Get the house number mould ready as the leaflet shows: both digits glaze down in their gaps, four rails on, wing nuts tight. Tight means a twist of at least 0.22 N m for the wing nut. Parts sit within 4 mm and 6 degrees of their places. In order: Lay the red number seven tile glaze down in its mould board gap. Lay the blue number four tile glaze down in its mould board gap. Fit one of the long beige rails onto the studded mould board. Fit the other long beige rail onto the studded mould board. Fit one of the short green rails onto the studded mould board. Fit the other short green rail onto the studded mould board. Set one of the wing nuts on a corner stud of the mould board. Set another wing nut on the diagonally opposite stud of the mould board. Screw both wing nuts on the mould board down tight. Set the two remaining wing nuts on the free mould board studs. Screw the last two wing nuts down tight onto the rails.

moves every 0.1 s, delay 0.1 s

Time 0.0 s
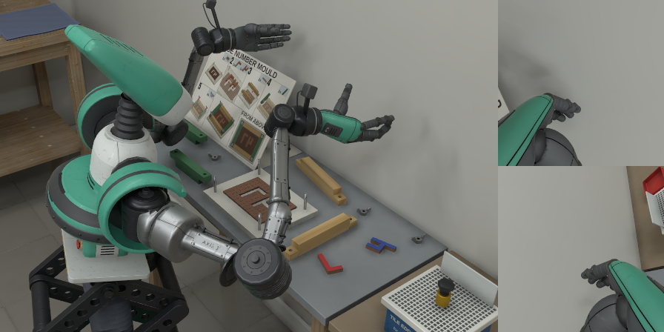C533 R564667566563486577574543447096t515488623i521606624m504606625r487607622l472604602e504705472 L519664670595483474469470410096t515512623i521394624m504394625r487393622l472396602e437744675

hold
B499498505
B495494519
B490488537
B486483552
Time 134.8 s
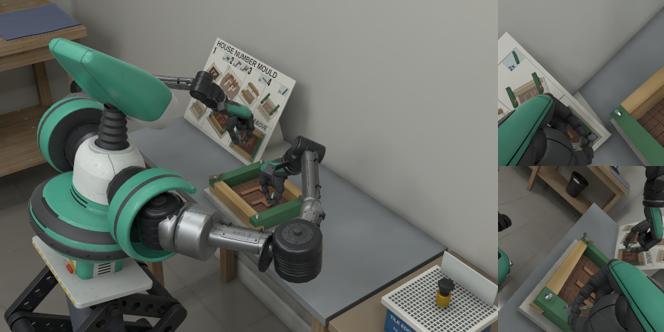C533 R509745582498600503433497574006t515531625i516559626m507545563r490542556l478541551e521704483 L496744653503600501411503454007t515468624i516437625m507456566r490459559l479459553e395702671

R486510496500483501500 L525506482500487499500m499500500
R493507498500490500500 L517509487500487500500
R497502499500496500500t502513497r500501499l500501500 L511510492500488500500
L505506496500492499500
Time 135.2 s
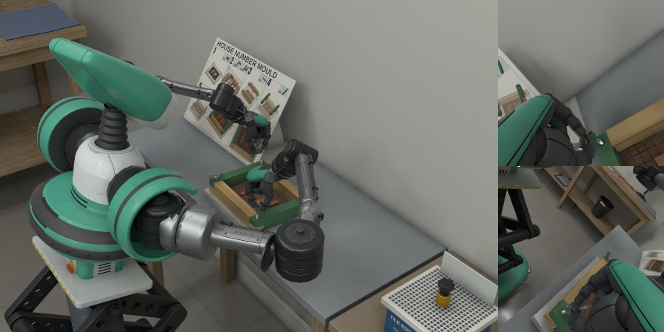C533 R504748581498600503419497559006t515531625i516559626m507545563r490542556l478541551e522705485 L505747646503600502422503437007t515468624i515437625m506456566r490459559l479459553e409703669

R500500500 L501502499
hold
hold
R499503501 L500505501502500501500
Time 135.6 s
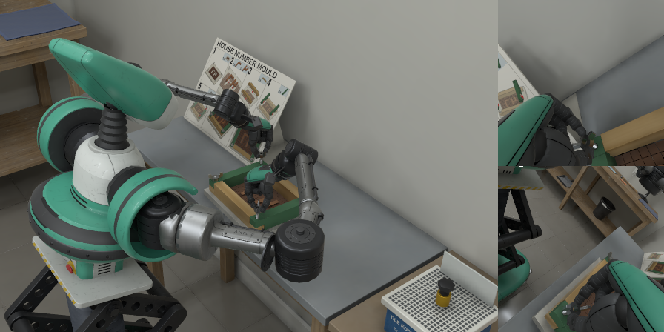C533 R504748581497600503419496559006t516531625i516559626m507545563r490543556l478542551e522705485 L506748645504600502425504434007t515468624i515437625m506456566r490459559l479459553e410704668

R499507502 L501509502503500502500
R499507501 L501508502
R500505501 L500505501
R499504500 L499504500
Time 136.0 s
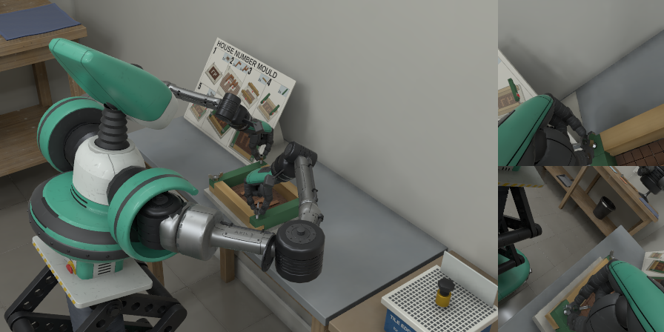C533 R504751581497600502419496559006t516531625i516559626m507545563r490543556l478542551e522706486 L507751646502600505425505434007t515468624i515437625m506456566r490459559l479459553e411705668

R499504500 L499504500
L500503500
R500501500
hold
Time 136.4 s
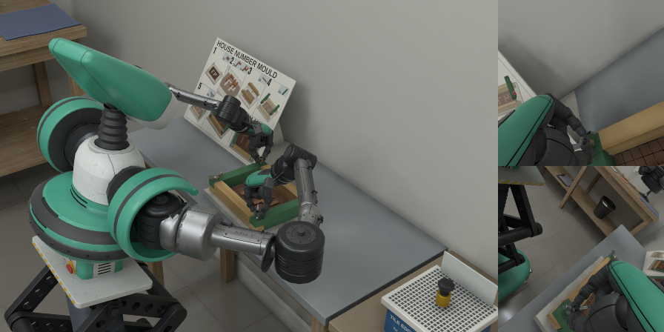C533 R504752581497600502419496559006t516531625i516559626m507545563r490543556l478542551e522707486 L506753646502600505425505434007t515468624i515437625m506456566r490459559l479459553e411705668

hold
R500502500 L500502500
R500505500 L500505500
hold
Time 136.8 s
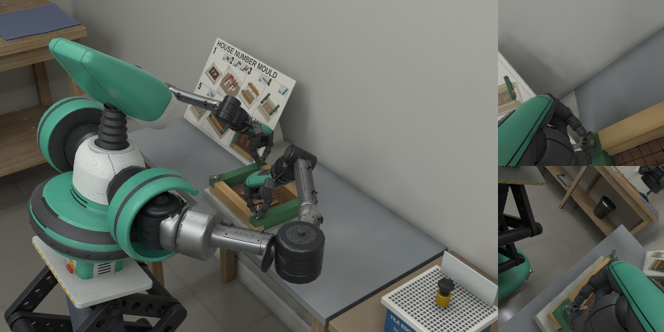C533 R504753581497600502419496559006t516531625i516559626m507545563r490543556l478542551e522707486 L506753646502600505425505434007t516468624i515437625m506456566r490459559l479459553e411706668

R500501500 L499501500
Lt499494499i501505499
Li501506499
Rt501510497i501491497 Lt499493498i501508498m500500499r500499499l500500499
Rt500503499i500497499 Lt500492497i501510497m500499498r500499498l500499498
R500501500t500499500i500501500 Lt500491497i501511497
Rt500499500i500501500 L500501501i502511497m500499498r499499498
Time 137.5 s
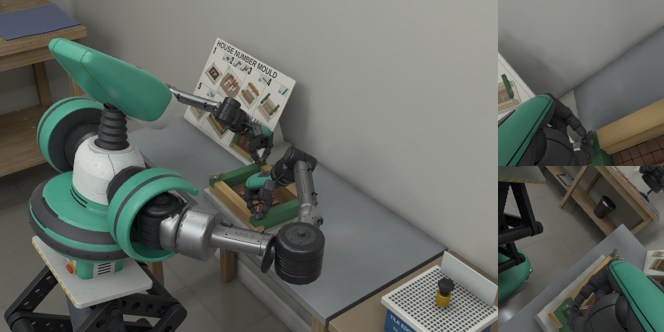C533 R504754581497600503419496559009t515529625i516561626m507545563r490543556l478542551e522707486 L506754646502600505425505434007t515468624i515438625m506455564r490458557l478458552e411706668

Rt500498500i500502500
Rt500498500i500502500 L500501500t500490498
Rt500496500i500503500
Rt500498500i500503500m500500502r500499501l500499501
Rt500501500r500499502
Ri499501500m500499507r500500505l501498505
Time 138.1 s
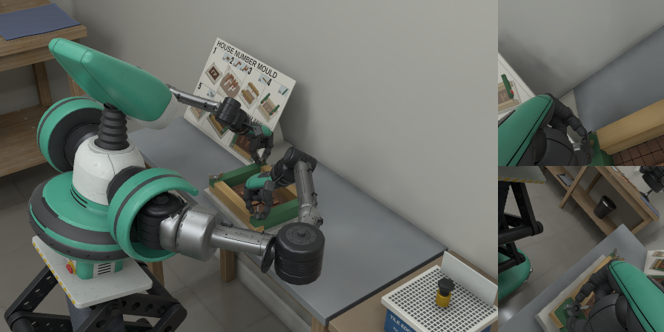C533 R504754581497600503419496559013t515526625i516564626m507545564r490542556l478541551e522707486 L506754646502600505425505434007t515468624i516438625m506455563r490457556l478458551e411706668

R500499500499500499500m500499504r500499504l501499503 L500501501499500501500
R499497500495500494500m499499507r500499507l501499506 L500499501497500503500
R498496500492503489500m499500505 L501498502494500505500e503495499
R499496500493519492500m500500505r500499505l500499504 L502497502492500506500
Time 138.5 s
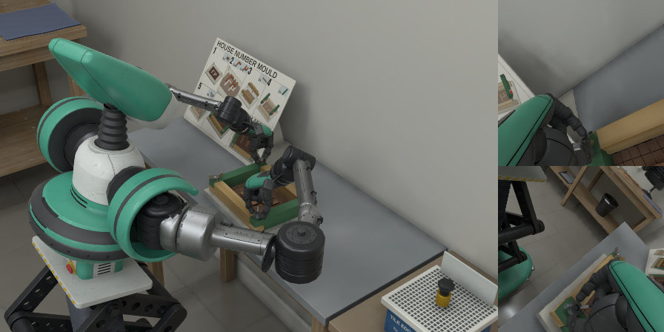C533 R504753581503600498420504559011t515528625i515565626m506543570r490541563l479540557e523705488 L506754646499600502425500434007t515468624i516438625m506455563r490457556l478458551e412705668

R500497500497535497500m500500502r500500502l500500502e494490482 L501495502493503506500
R500499499500543500500m500500502 L501495501496520504500
R500499500500545500500 L501496500499538501500t501487496m500500499l500500499
R499500500500545500500 L499500500500547500500t501496499i500505499
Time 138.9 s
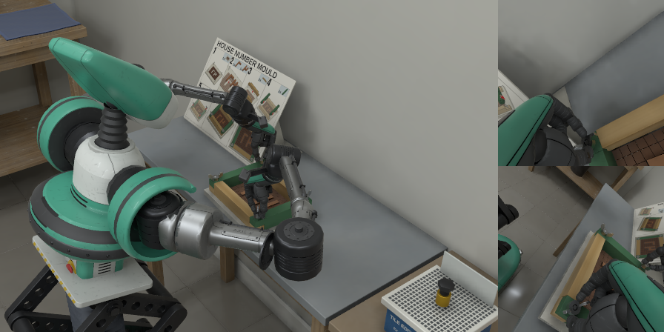C533 R504753581504599490459511591011t515528625i515565626m506543574r490540566l478539559e520702481 L507752646491599495414489450000t515462623i517443624m506455563r490457556l478458551e409705668

R500499501500545500500 L499501499500549500500t501497499i500503499m500501501l501500500
R501499500500545500500t500501499e500494500 L499502499500548500500i500504499r500500501
R501500500500545500500t501502499i500500499 L499502498500548500500t500498499i501505498e504506499
R501500500500545500500 L499503499500549500500t500497499i501506498
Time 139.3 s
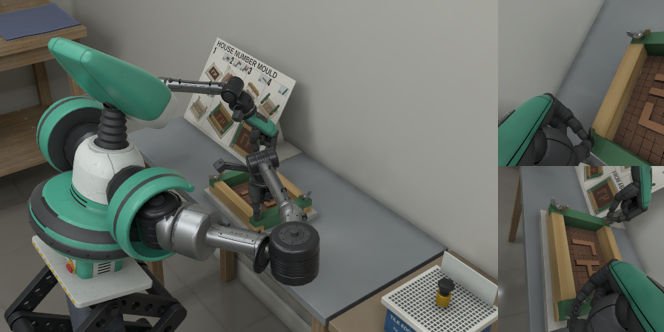C533 R504753581498599490524511596011t514528625i515565626m506543575r490541566l478539559e520700480 L507752647490599502402490519000t516459622i516443624m506456564r490457557l478458551e407708669

R501498500500541500500 L498503499500549501500m500499499r500500499
R500491500500519500500 L498503499500549501500
R500484501500493500500t501503499i500497499m500500499 L498503499500549501500
R500487500500469500500t501507499i501493499m500500497r500500498l501500498 L497503499500549501500e533500486
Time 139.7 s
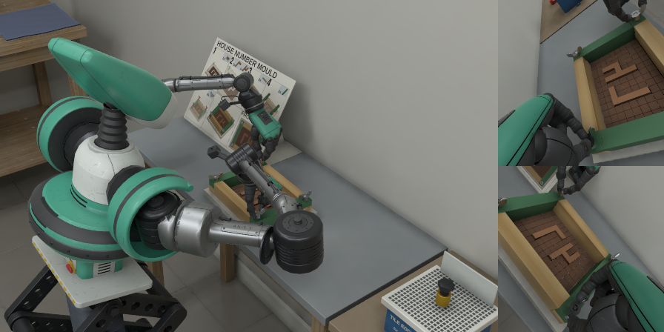C533 R504750581494599492560510579011t515529624i515565625m506544575r490541566l478539559e521698483 L507751646494599508440490579000t517458622i516443624m506455563r490457556l479458551e417711665

R499494500500457500500t501508498i501493498r500500497 L497502499500544501500
R499498501501470500500t501507499i501494499m500500497r500500497l501500497 L498494501500521501500
R500499501501489500500t499495501i499505501m500500502r500500502l500500502 L498487501500497501500l500500499
Rr500500502l500500502 L498487501501489500500t500498499i501506498
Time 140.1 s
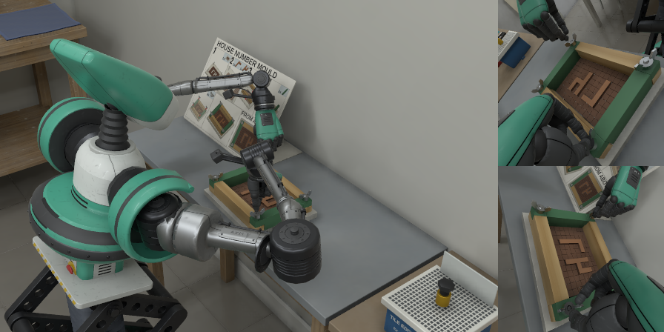C533 R504748581498600490520510598000t516537622i516558623m506544571r490540563l479539557e519700479 L507750646498600510480490598000t516458622i517446623m506455563r490457556l479458551e424709662

L498494500501492500500
R500500500r500500501 L500498499t499506503i499495503m500502512r500502510l501503509
Re500497500 L501500500t498503503i499497503
Lt499502502i500499502
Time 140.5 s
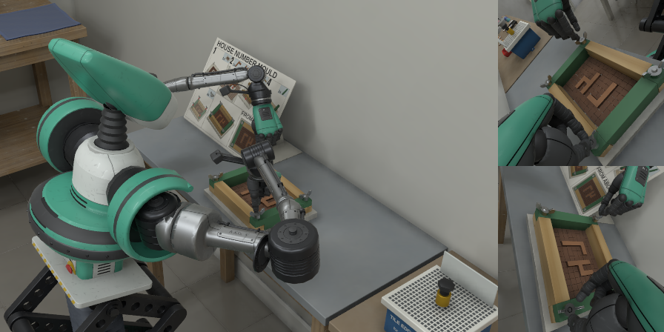C533 R504748581498599490520510598009t515529624i515564625m506544574r490540566l479539559e519700479 L507747646497599510471489595000t516460623i516444625m506457568r490459561l479461555e423709663

Lt500497501i501505500m500499503
Lt500495500i501506499
Lt500496499
Lt501491497i501509497m500500497r500500498l500499498
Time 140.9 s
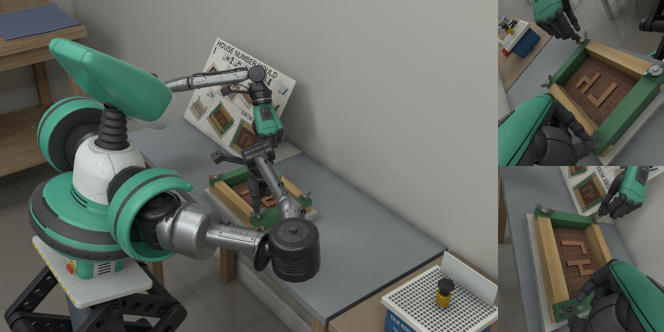C533 R504748581498599490520510598010t515529624i515564625m506544574r490540566l479539559e519699479 L507748646497599510471489595000t515459625i517447626m506456574r490459566l479461559e423709663

Lt500495498i500505498r500500497l501500497
Lm500500497
R499500499 Li501504499m500500497r500500497l500500497
Lm500500497
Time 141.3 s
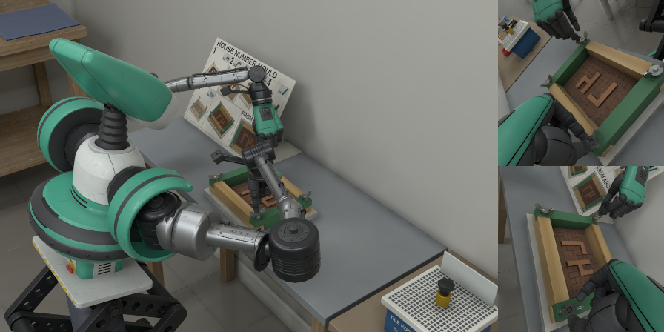C533 R504748581498599490520510598010t515529624i515564625m506544574r490540566l479539559e519699479 L507748646497599510471489595000t515458624i516447625m506456571r490459563l479461557e423709663

Lt501497499m500500497r500499498l500499499
hold
Ll500499500
Rt501498500i500502500
R500499501504500499500t500492500i499508500 L500500500499499500500t500500499i500500499m500500501
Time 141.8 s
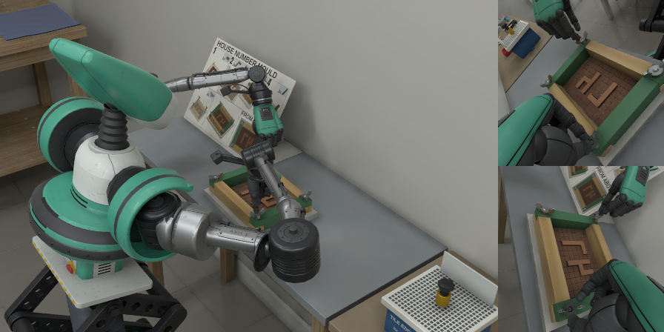C533 R504748581498599490520510598010t515529624i515564625m506544574r490540566l479539559e519699479 L507748646497599510471489595000t515459624i517448626m506456568r490459561l479460555e423709663

R500499504511500498500t500490500i499510500 L501500499498499500500t500511500i499489500m500500503r500500502l500500502
R499502505510500498500i500508500 L501499499497500499500t500520500i498480500m500500506r500501505
R499507504505500499500 L502499498497501499500t500520500i498479500
R500510503 L502500499497500499500m500500502r500501503l500500502
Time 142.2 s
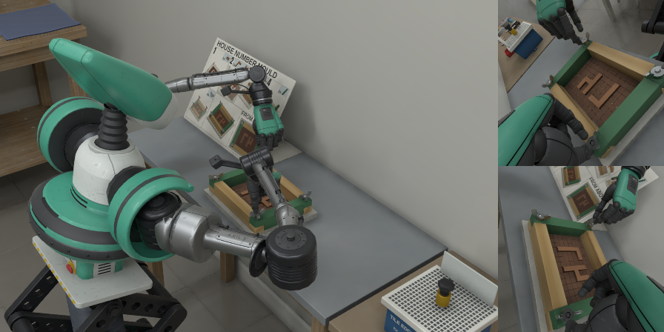C533 R504749583501600501520499598024t515520624i515574625m506544574r490540566l479539559e518701475 L507747646498600507470493595012t515472624i516434626m506456572r490459564l478460557e423710663

R500511502 L502501499497500499500t500506500m500500501
R495508503 L501500500497500499500
R488503506 L501499499496500499500i500501500
R489500511 L502498499496500499500i500501500l501501501
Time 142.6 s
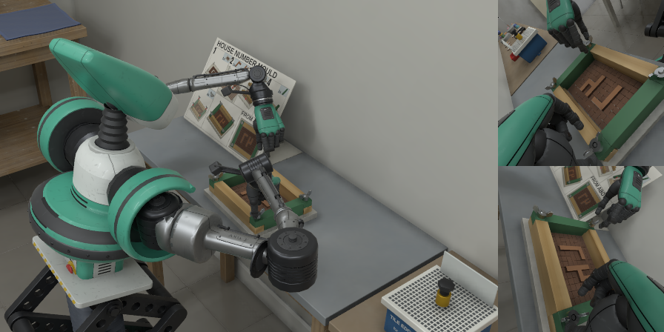C533 R503753584501600502520498598025t514519624i515574625m506544574r490540566l479539559e519703477 L508748645499600502470498595026t515481624i515425625m506456574r490460566l478460558e423711662

R494499516 L502497499497500499500t500499500
R502500518t503503500 L501501498
R508500517 L501507496
R514500512t503506500 L501510497
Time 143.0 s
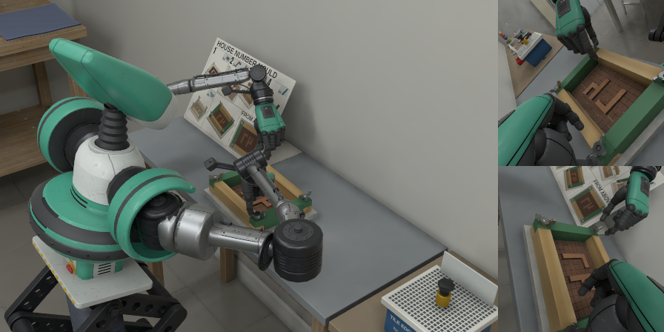C533 R501753591501600502520498598029t515515624i515574625m506544574r490540566l479539559e522702485 L509748644500600499470501595025t515481624i515426625m506456574r490460566l479461559e424712662

R518500505t501507500 L501511499
R519500498t499507500 L505508499
R517499492t497505500e496497486 L512503497
R512500485t496503500 L514500492
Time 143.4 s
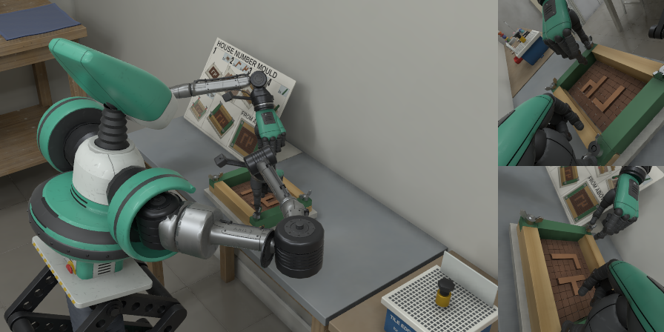C533 R508753592500600502520498598022t519522625i515574625m506544574r490540566l479539559e521702483 L510752644500600498470502595025t515481624i515426625m506456574r490460566l479461559e426713661

R507500481t495500500 L511499485t499499500
R499500481t495497500 L504499481e501499498
R492500482t496495500 L496499481t498496500e494499503
R485500487t497493500 L489499484e488500507
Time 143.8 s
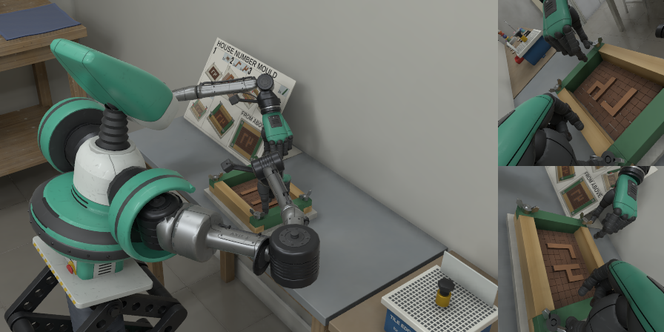C533 R510752585501600502520498598018t515526624i515574625m506544574r490540566l479539559e518702475 L514752638500600499470501595028t514484625i515426625m506456574r490460566l479461559e427713660

R481501493t499493500 L485500488t501494499
R481500501t501493500 L483500496
R482500508t502494500 L481499503499500500500t504496499
R487500513t504496501 L483499510t504498500
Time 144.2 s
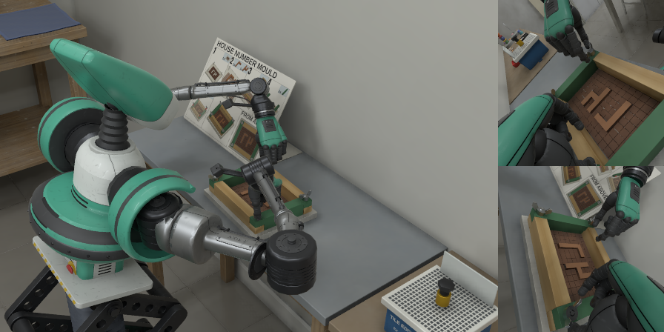C533 R503753583501600502520498598025t511519624i515574625m506544574r490540566l479539559e518702477 L508752634500600499470501596022t512478624i515426625m506456574r490460566l479461559e421714664

R492499517 L488500515t505501501
R500499519t506501501 L495501518
R507500518t506504500 L501501519t503505501
R514500513t505507500 L508501517t501506501
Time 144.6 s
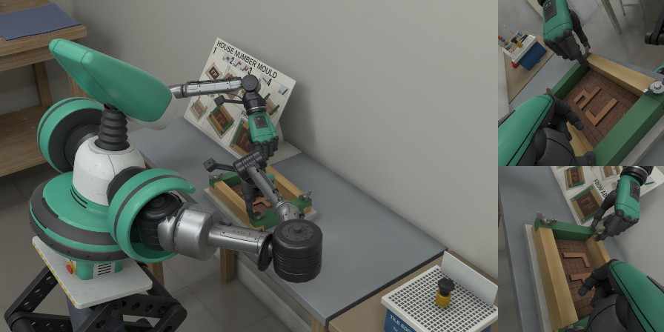C533 R501753590501600502520498598032t514512625i515574625m506544574r490540566l479539559e522702485 L504751640500600498470502596019t517475624i515426625m506456574r490460566l479461559e418714665

R518500508t502509499 L514501513t500507501
R519500501t499510499 L517500506t498507501
R518500493t497509499 L519500499t497506500
R514500486t495506499 L517500492t495504500
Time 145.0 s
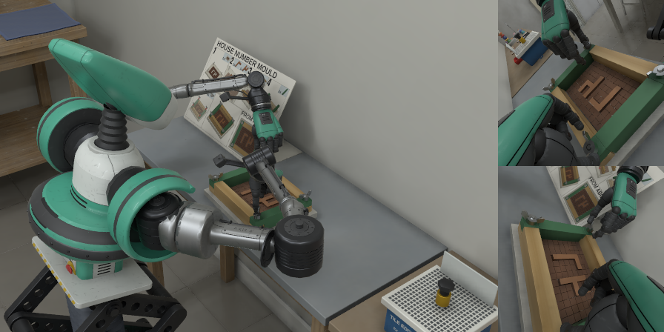C533 R507753592500600502520498598024t520520624i515574625m506544574r490540566l479539559e521703484 L509752645500600498470502595025t520481625i515426625m506456574r490460566l479461559e425714661

R509500482t494502500 L513500486t495502500
R501500481t494499500 L507499482t494499500e504498497
R494501482t495496501 L501499480t495496499e498498501
R487501487t496494501 L493499483t497494499
